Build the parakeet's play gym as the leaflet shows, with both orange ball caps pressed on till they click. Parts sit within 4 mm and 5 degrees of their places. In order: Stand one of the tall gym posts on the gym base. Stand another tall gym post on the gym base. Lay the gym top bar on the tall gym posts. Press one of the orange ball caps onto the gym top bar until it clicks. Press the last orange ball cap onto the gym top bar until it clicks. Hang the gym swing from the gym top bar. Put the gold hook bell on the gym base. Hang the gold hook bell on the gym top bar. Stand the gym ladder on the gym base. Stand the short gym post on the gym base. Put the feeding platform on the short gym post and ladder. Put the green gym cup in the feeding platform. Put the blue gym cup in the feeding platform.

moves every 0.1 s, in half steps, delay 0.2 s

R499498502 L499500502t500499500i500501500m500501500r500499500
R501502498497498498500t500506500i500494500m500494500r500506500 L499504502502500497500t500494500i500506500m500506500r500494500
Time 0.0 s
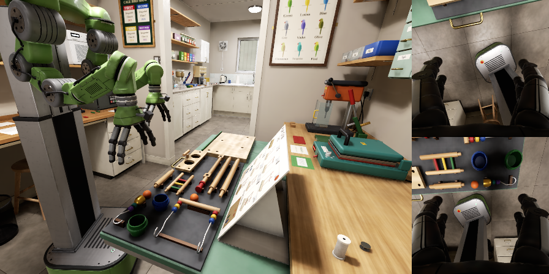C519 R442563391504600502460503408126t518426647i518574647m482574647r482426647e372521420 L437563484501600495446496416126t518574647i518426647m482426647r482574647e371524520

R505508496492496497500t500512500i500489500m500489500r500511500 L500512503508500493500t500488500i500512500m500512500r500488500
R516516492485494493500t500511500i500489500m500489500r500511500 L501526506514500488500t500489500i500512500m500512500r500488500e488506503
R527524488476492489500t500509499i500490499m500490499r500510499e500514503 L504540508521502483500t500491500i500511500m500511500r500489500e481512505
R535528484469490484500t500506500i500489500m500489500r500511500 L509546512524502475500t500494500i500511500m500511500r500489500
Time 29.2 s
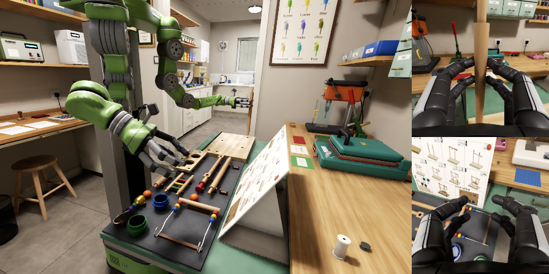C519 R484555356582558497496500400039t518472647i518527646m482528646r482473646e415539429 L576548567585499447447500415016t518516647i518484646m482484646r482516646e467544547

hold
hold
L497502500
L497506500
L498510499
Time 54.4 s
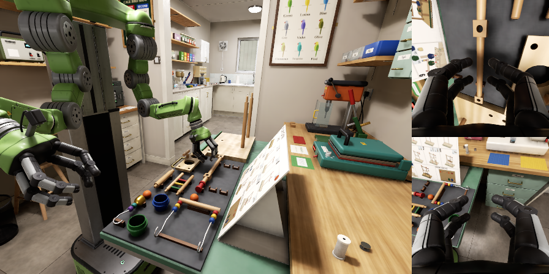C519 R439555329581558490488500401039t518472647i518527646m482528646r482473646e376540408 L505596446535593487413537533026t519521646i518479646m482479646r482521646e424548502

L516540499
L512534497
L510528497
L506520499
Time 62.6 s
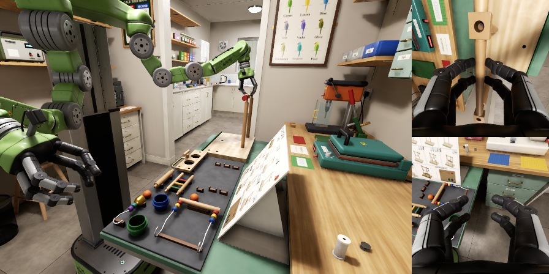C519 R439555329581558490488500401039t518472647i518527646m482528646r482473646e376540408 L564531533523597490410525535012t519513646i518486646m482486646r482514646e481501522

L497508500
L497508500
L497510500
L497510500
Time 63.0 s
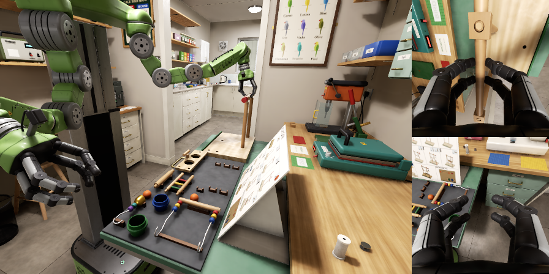C519 R439555329581558490488500401039t518472647i518527646m482528646r482473646e376540408 L564533533523597490410525535012t519513646i518486646m482486646r482514646e481502522

L496510499
L496508499
L498506499
L498502499i500522490r500479489
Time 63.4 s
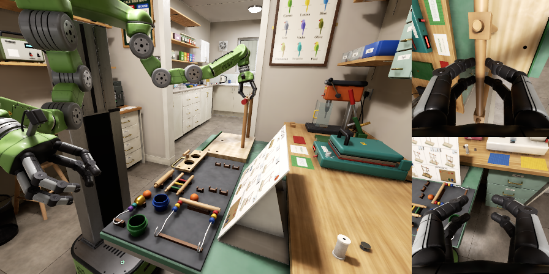C519 R439555329581558490488500401039t518472647i518527646m482528646r482473646e376540408 L564535533523597490410525535012t519513646i518486646m482486646r482514646e480504522

L497502500
hold
L497502500
hold
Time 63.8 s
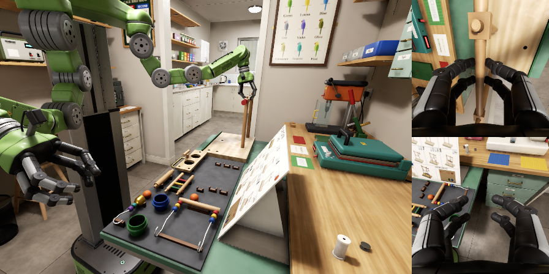C519 R439555329581558490488500401039t518472647i518527646m482528646r482473646e376540408 L564536533523597490410525535013t519514647i518485647m482485646r482514646e480504522

hold
Lt500489496i500516494m500516494r500485494
L498500499t500497499i500505499m500505499r500495499
Lt500501500i500499500m500499500r500501500
L497500500t500501500i500499500m500499500r500501500
L497500500t500502499i500499499m500499499r500502499
Lt500502500i500498500m500498500r500502500
Lt500507500i500494500m500494500r500507500
Lt500507500i500494500m500493500
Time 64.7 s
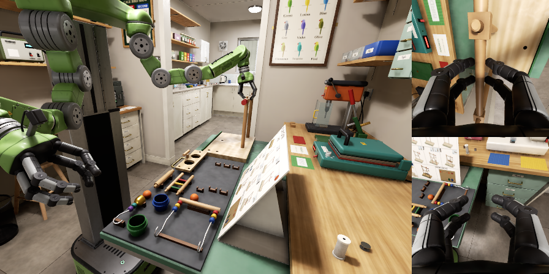C519 R439555329581558490488500401039t518472647i518527646m482528646r482473646e376540408 L564536533523597490410525535017t519516646i518483646m482483646r482516646e480504522

Lt500505500m500496500
Lm500498500r500502501
L497496500
hold
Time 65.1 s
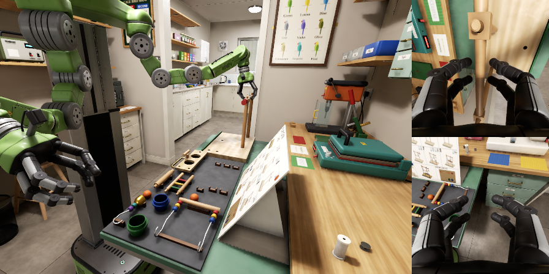C519 R439555329581558490488500401039t518472647i518527646m482528646r482473646e376540408 L564536533523597490410525535030t519523646i518477647m482478646r482523646e480504522

L497496500
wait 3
L494490501t500506500i500495500m500494500r500506500
L492480501i500494500
L485464496t500505500
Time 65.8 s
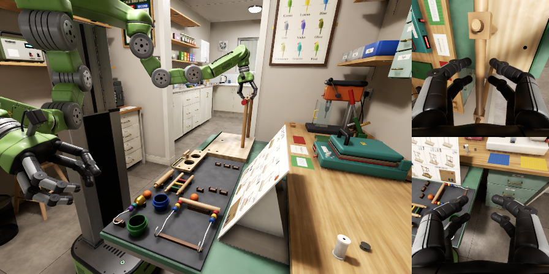C519 R439555329581558490488500401039t518472647i518527646m482528646r482473646e376540408 L564535533523597490410525535030t519523646i518477647m482477646r482523647e480504522

L478454486
L468452463498500499500
L458462440497498498500
L451472417495498496500
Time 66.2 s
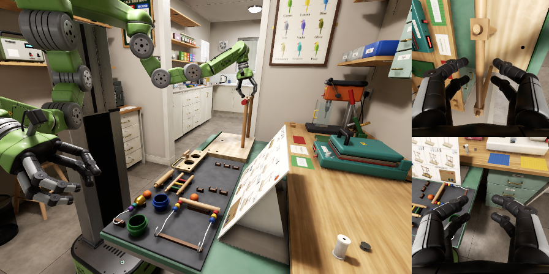C519 R439555329581558490488500401039t518472647i518527646m482528646r482473646e376540408 L561528531524597490410526535042t519529646i518471647m482472646r482528647e478500520

L447484401495500496500e453518456
L447494399496502499500e454520457
L447502399494502501500
L450510398490502503500e456518462
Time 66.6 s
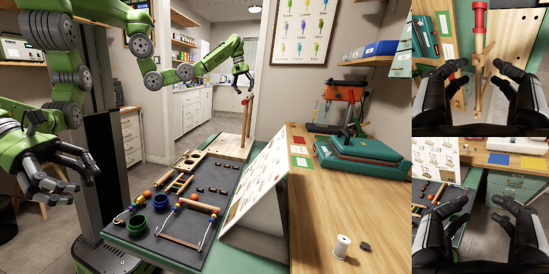C519 R439555329581558490488500401039t518472647i518527646m482528646r482473646e376541408 L551523514527595488411530534042t519529646i518471647m482471646r482529647e468503512

Re500494500 L448518400489502504500e463528466
Re499490502 L450524401488504506500e470536470
L450530401488506506500e469530471
L450540404485508509500
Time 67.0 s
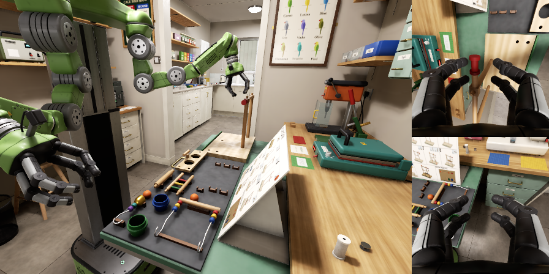C519 R439555329581558490488500401039t518472647i518528646m482528646r482473646e376539408 L540526491526595482411531533042t519529646i518471647m482471646r482529647e459509505

L452544408487508510500
L455550410486508512500
L454556412485508513500
L457558414483510512500
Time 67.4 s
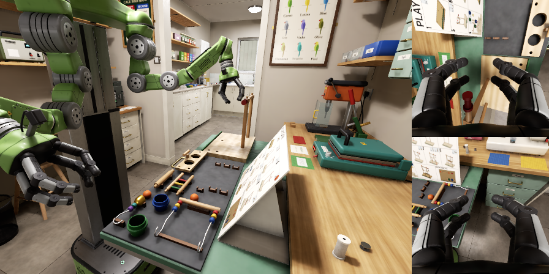C519 R439555329581558490488500401039t518472647i518527646m482528646r482473646e376540408 L530535471519594472411528535042t519529646i518471647m482471646r482529647e452514500

L458562417483510515500
L459564418483510515500
L458566420483510515500
L460568421482510517500
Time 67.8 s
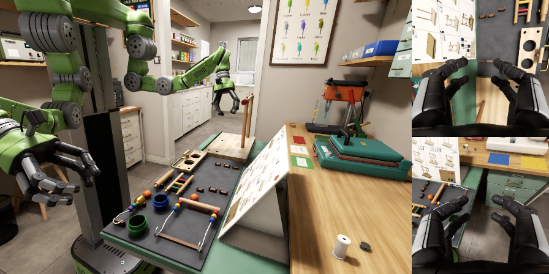C519 R439555329581558490488500401039t518472647i518527646m482528646r482473646e376540408 L522546455509592463410524538042t519529646i518471647m482471646r482529647e448520497

L460568421482510517500
L460568421482510517500
L460568421484510518500
L460566421484510518500
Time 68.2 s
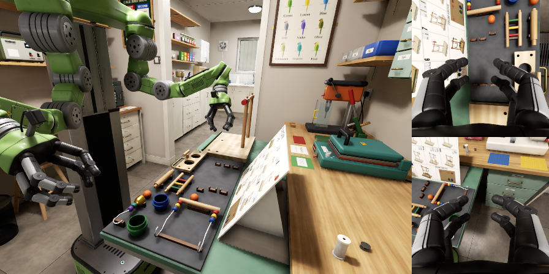C519 R439555329581558490488500401039t518472647i518527646m482528646r482473646e376540408 L514560438495588453411518542042t519529646i518471647m482471646r482529647e447526495

L461566420484508518500
L459566418484508518500
L458562417484506518500
L456558416484506518500
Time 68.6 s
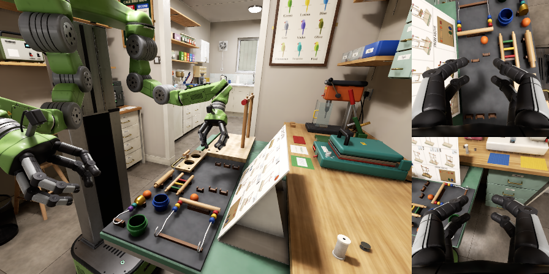C519 R439555329581558490488500401039t518472647i518527646m482528646r482473646e376540408 L505574421480581445412510546042t519529646i518471647m482471646r482529647e449530490

L456556416485506516500
L457552419486506515500
L462544425489504514500
L469530441491502511500
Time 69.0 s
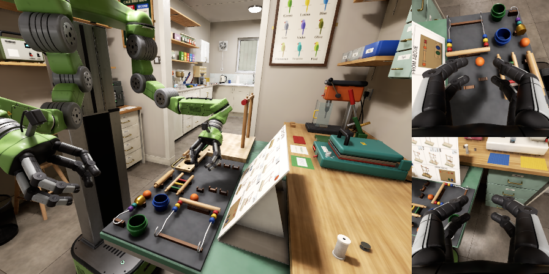C519 R439555329581558490488500401039t518472647i518527646m482528646r482473646e376540408 L494587401466571438414503550042t519529646i518471647m482471646r482529647e452533483

L479518461492500507500
L491508483
L495502496
L499498502500500500500
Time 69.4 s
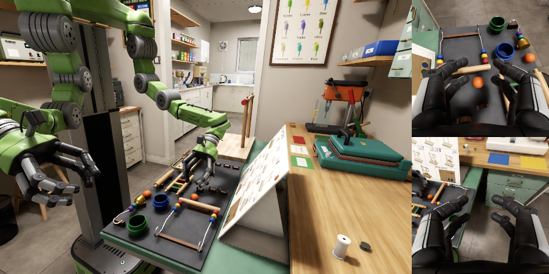C519 R439555329581558490488500401039t518472647i518527646m482528646r482473646e376540408 L490592392461566435414499551042t519529646i518471647m482471646r482529647e454534478

hold
hold
hold
hold
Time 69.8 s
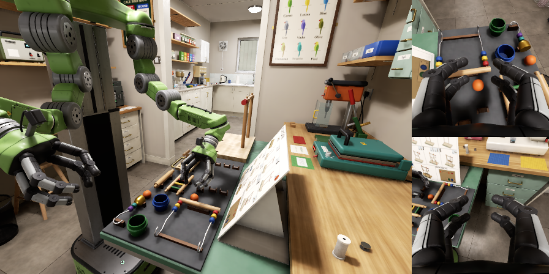C519 R439555329581558490488500401039t518472647i518527646m482528646r482473646e376540408 L490592392461566436414499551042t519529646i518471647m482471646r482529647e455533478

L500498503
L502498504
hold
hold
hold
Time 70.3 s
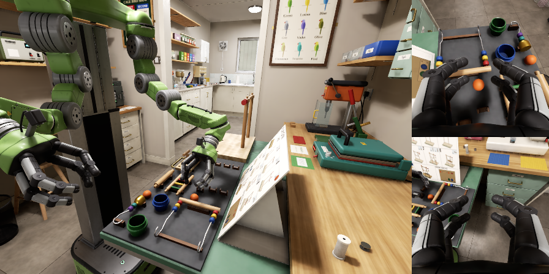C519 R439555329581558490488500401039t518472647i518527646m482528646r482473646e376540408 L490592392461566435414499551042t519529646i518471647m482471646r482529647e455533478

Re499488502 L499506502e505488496
L500516503
L500528503498500499500
L500542503
L502540501
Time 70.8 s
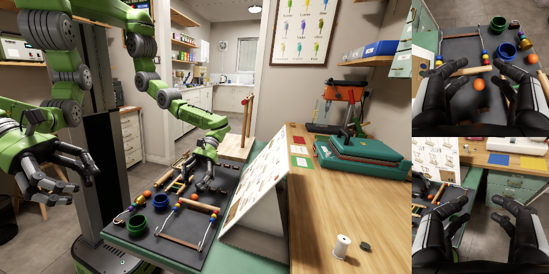C519 R439555329581558490488500401039t518472647i518527646m482528646r482473646e376538409 L490595392461565435414500551042t519529646i518471647m482471646r482529647e456532478

L502538501
L500534503
L498528503
L499518502
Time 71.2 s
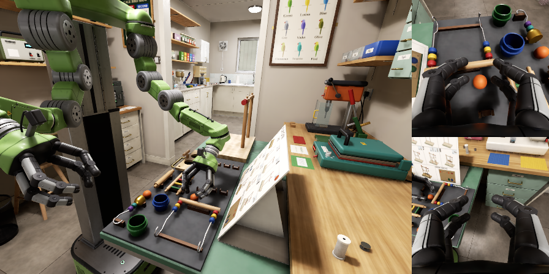C519 R439555329581558490488500401039t518472647i518527646m482528646r482473646e376538409 L491604392461565435414500552042t519529646i518471647m482471646r482529647e458533476

L499512502
hold
hold
hold
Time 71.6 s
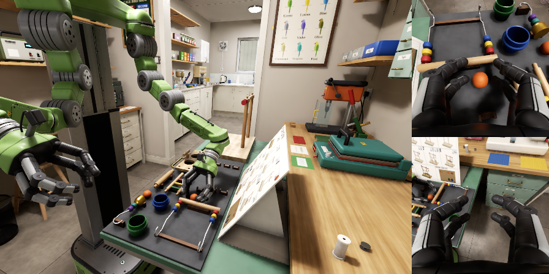C519 R439555329581558490488500401039t518472647i518527646m482528646r482473646e376538409 L491607392461565435414500551042t519529646i518471647m482471646r482529647e459534475

hold
Lt500498500i500503500m500502500r500497500
Lt500495500i500505500m500504500r500494500
Lm500504500
Lt500495500i500505500m500504500r500494500
Lt500495500i500505500m500504500r500495500
